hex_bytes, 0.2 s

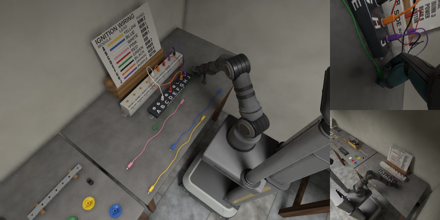R 220 999 898, 25 90 36, -82 0 57, 16, tips 13 19 104, 13 59 105, 6 37 62. Base. Camera 1873, 1 85 52, 100 -1 0

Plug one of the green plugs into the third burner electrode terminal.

800800800800800800E2E7FD8497FD8007CD800800800800800800800
